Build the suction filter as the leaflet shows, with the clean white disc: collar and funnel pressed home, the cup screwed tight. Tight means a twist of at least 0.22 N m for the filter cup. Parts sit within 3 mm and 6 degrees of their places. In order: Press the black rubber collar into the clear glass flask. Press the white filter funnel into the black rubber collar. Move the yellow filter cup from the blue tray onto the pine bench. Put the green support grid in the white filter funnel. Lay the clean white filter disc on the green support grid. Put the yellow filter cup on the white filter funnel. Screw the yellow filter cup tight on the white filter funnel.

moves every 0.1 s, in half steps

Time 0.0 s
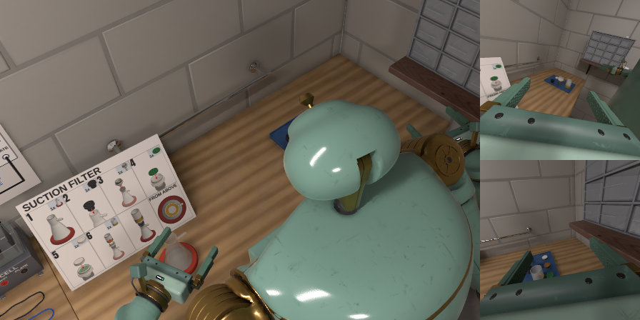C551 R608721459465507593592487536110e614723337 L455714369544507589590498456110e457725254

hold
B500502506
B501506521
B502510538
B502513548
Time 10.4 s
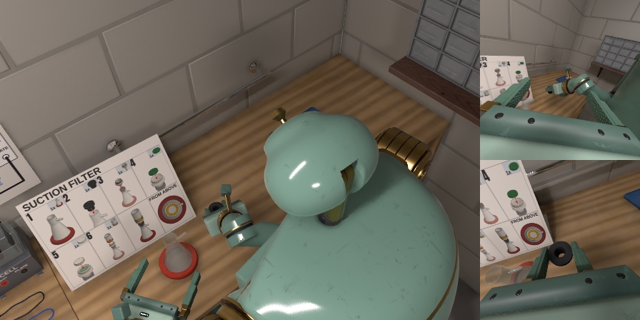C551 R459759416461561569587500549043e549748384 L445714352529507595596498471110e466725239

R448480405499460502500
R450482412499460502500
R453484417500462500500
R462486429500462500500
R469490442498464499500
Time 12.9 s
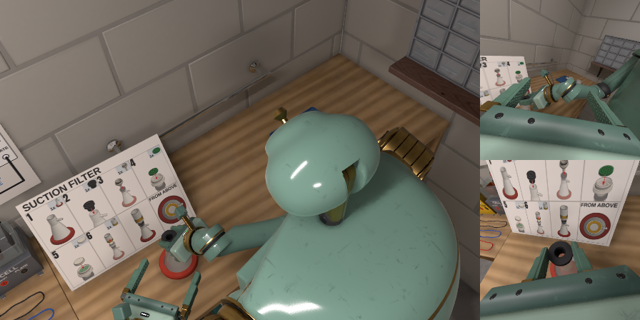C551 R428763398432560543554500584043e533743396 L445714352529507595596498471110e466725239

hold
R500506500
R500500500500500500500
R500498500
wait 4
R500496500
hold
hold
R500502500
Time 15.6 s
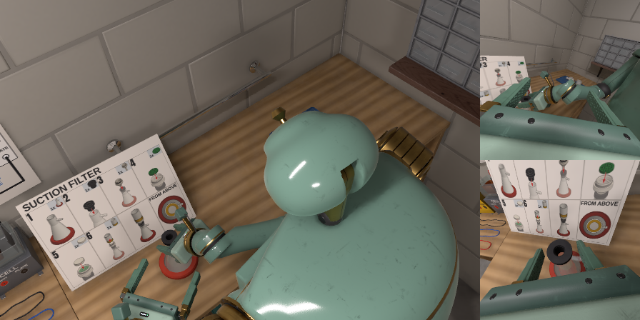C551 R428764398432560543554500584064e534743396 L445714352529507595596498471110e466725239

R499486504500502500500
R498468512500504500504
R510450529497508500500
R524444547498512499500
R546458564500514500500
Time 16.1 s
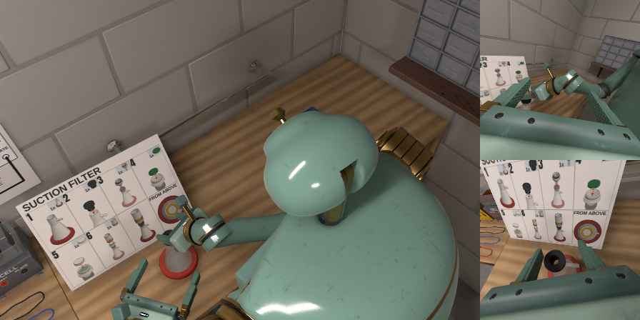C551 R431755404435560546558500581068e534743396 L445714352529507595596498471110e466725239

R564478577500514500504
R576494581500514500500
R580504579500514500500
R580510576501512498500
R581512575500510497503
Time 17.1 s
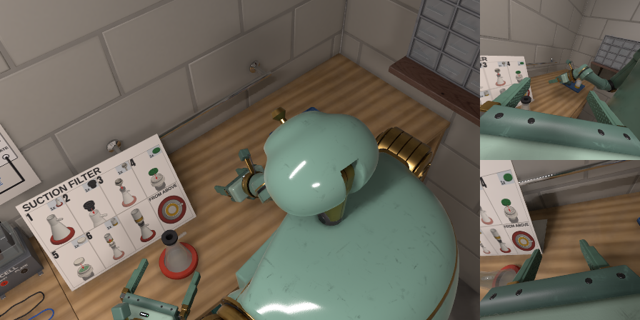C551 R472757441445561557572501569075e572743413 L445714352529507595596498471110e466725239

R582516570500506497503e585468532
R582516570498506499500
R582514570500506500500
R585514570501506498500
R583514569500506500500
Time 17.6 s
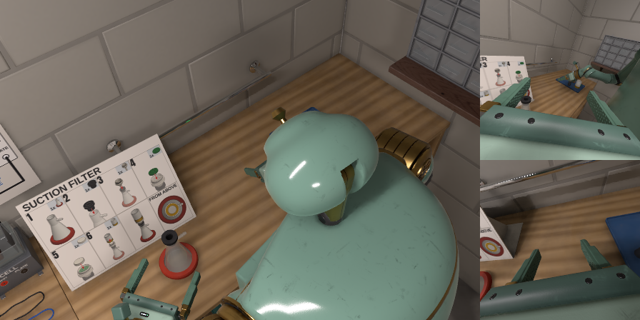C551 R494762459448561560576500565078e594731422 L445714352529507595596498471110e466725239

R583512569500504500500
R583512569500504500500
R583512569501504498500e558428520
R583510569501504498500e552430515
R585508567e544428515
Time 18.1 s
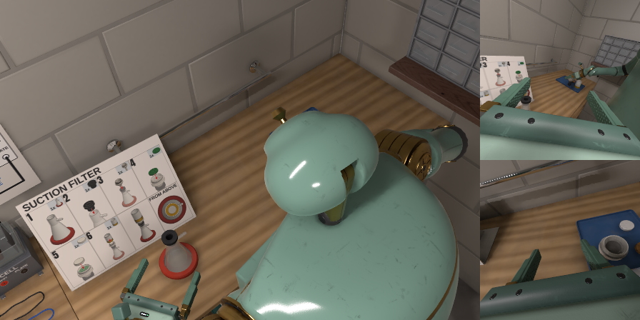C551 R516765477450561561578500563078e611711428 L445714352529507595596498471110e466725239

R583510566500504500500
R579508565
R571508559
R555506544
R536504529
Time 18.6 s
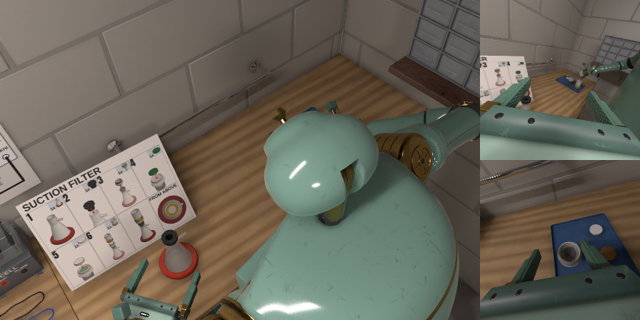C551 R535767492451561562579501562078e618697431 L445714352529507595596498471110e466725239

R519500515
R506498505500502500500
hold
hold
hold
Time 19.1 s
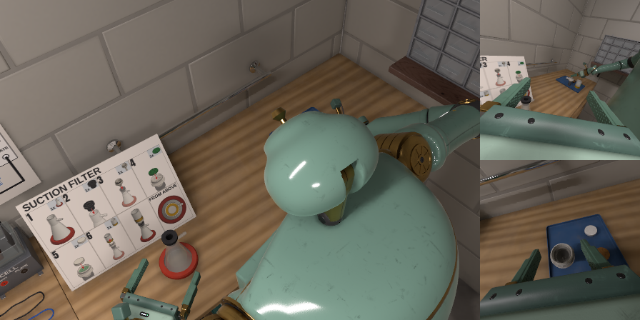C551 R538767493452561562579501561078e619696431 L445714352529507595596498471110e466725239

R498510499501500498500
R497522500
R495532503
R493538505
R493540505
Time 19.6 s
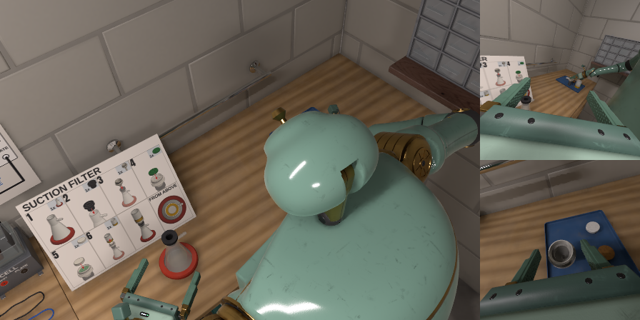C551 R536775494452561563579500561078e617702430 L445714352529507595596498471110e466725239

R495536506
R496530505
R495520503
R497510500
hold
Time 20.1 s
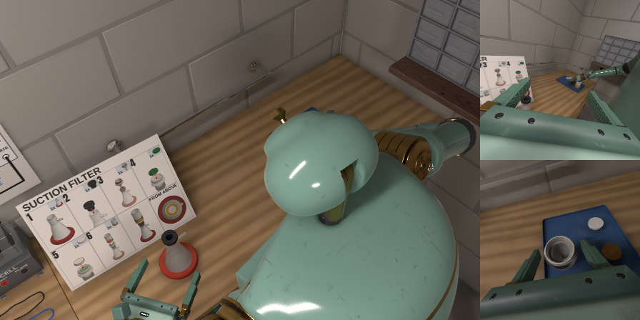C551 R535781495452561563579500561078e614708429 L445714352529507595596498471110e466725239

hold
R500500500498500499474
hold
hold
hold
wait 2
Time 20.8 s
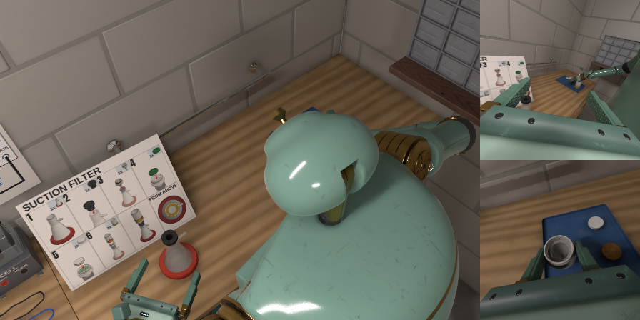C551 R535781495452562562579500561056e613708429 L445714352529507595596498471110e466725239

R500484500
R500464500
R502444501e516456512
R494436498e513452516
R461450485502494501500e495474519
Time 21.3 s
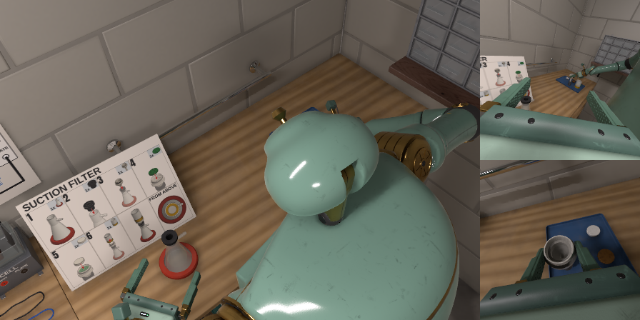C551 R534769495452562562579500561056e616699432 L445714352529507595596498471110e466725239

R424472470502488501500e475506521
R403482461500484500500e465530518
R398484452498480499500
R400480443500476500500
R403476439500474500500
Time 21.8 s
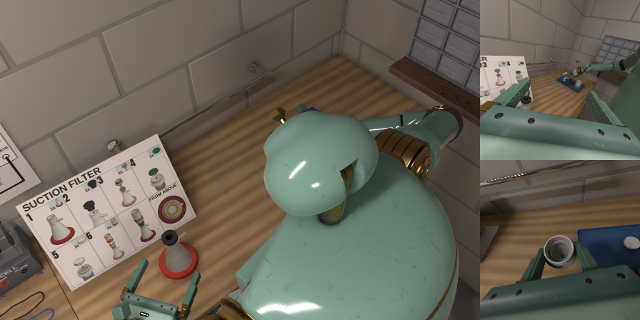C551 R511765485444562555569499572056e608705437 L445714352529507595596498471110e466725239

R407474434500472500500
R409472431499472502500
R413468426499470502500
R418466423500468500500e457520512
R424466419500468500500e456520511
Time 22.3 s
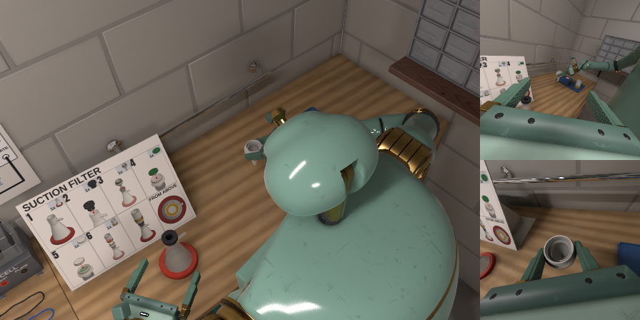C551 R488757467432562539548499588056e597711441 L445714352529507595596498471110e466725239

R426466416497468500500e453520511
R430464411497468500500
R435464408500468500500
R441466404500468500500
R446466401500470500500
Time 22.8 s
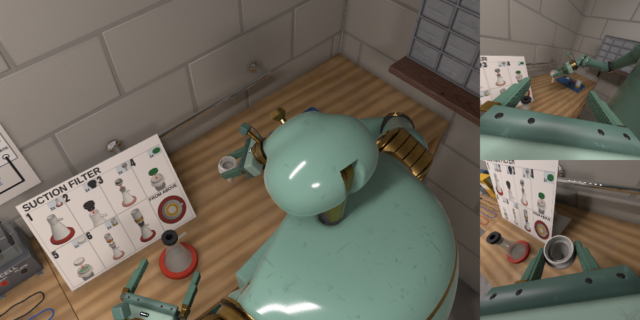C551 R468747442423562515519499598056e583716444 L445714352529507595596498471110e466725239

R451468397498472499500
R455470396497472500500e441522494
R462476393499472502500e440526488
R468478393500474500500e441526484
R476484395500480500500e442528480
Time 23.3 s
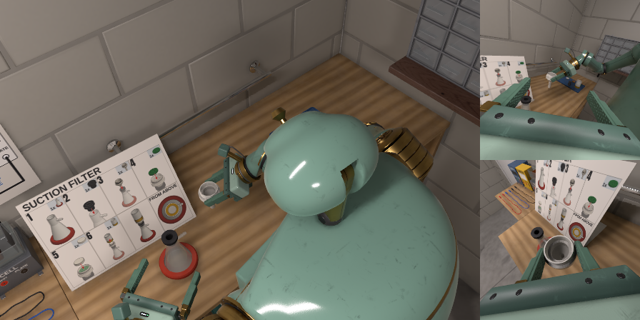C551 R457741414422562496495499600056e567723442 L445714352529507595596498471110e466725239

R482488401500484500500e447526476
R488494424500488500500e461522479
R493494451500492500500
R497498475
R499500492499498502500
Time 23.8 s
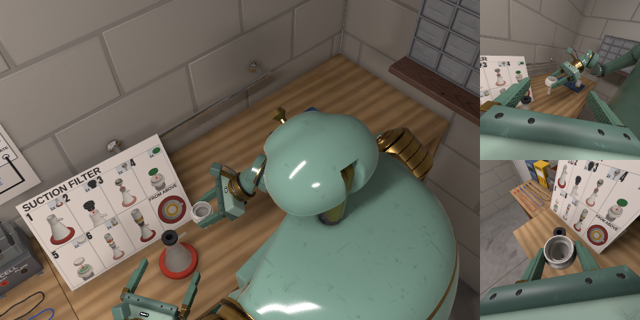C551 R454740400422562491487499599056e558727438 L445714352529507595596498471110e466725239

hold
hold
R484500498
R467500494
R447500489
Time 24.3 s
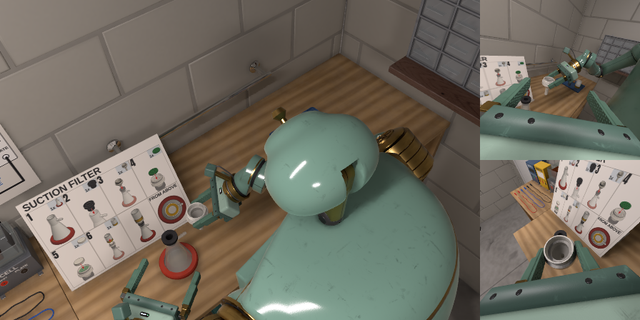C551 R451740399422562490487499599056e555728437 L445714352529507595596498471110e466725239

R436502487500500497500
R429502487
R429504487500500500500e436502475
R435508489e446504472
R445514489
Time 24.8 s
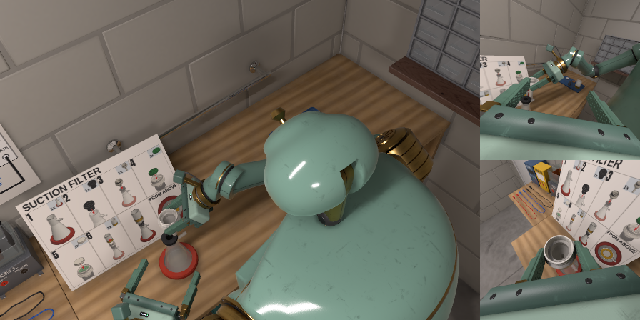C551 R431742396423563490487500599056e538728432 L445714352529507595596498471110e466725239

R468520492
R490526497
R502534501
R502540501
R501544498
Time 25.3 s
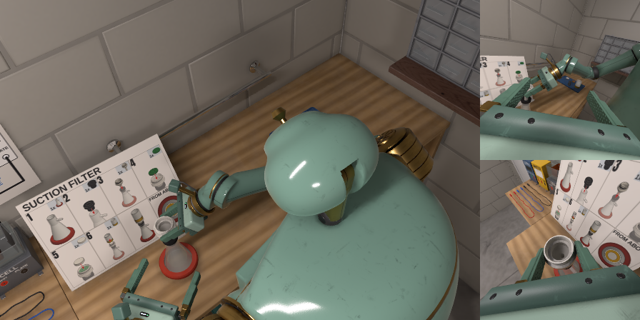C551 R428750396423563490487500599056e536730429 L445714352529507595596498471110e466725239

R501540498
R503534500
R503526500
R500514500
R501512498
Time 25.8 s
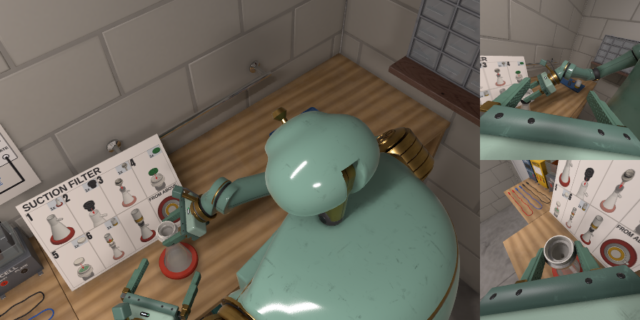C551 R429756396422561490487499599056e538731428 L445714352529507595596498471110e466725239

hold
hold
hold
R500506500e499504494
R500500500500500497500
R500498500500500500500
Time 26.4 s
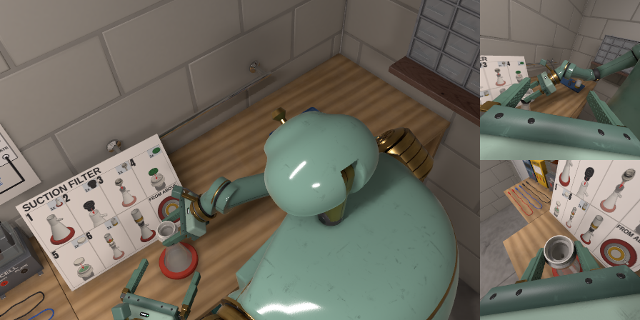C551 R429756396422562490487500599056e539732427 L445714352529507595596498471110e466725239

hold
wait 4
R500496500
hold
hold
R500506500
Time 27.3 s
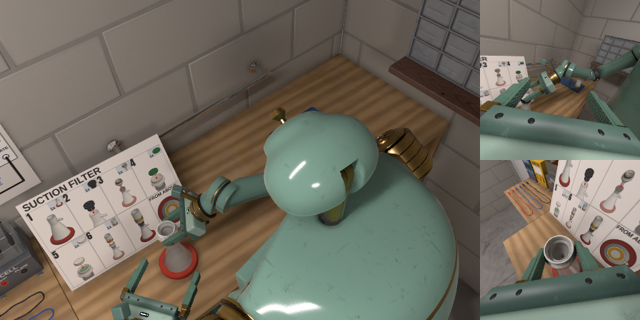C551 R428755396422562490487500599056e538732427 L445714352529507595596498471110e466725239

R500510500
R500510500
R500508500501500498522
hold
R497504500500500500500
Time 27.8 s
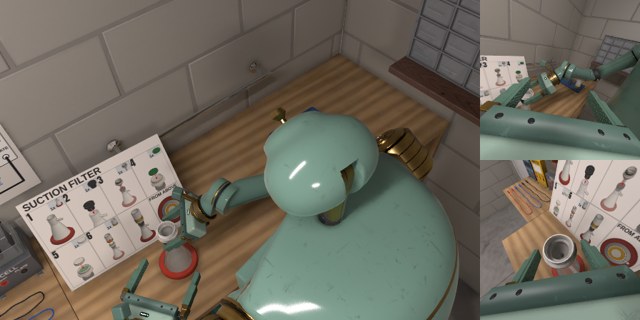C551 R429757396422562490487499599078e538732427 L445714352529507595596498471110e466725239

R500500500
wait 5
R503500500
hold
hold
R500500500
hold
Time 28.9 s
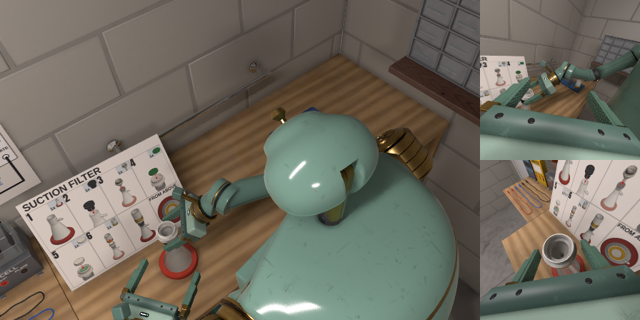C551 R429757396422562490487499599078e539732427 L445714352529507595596498471110e466725239

R500496500
R502482501499502502500
R506464502499506504500
R514442508500514510500
R522428520500524513500e520516488
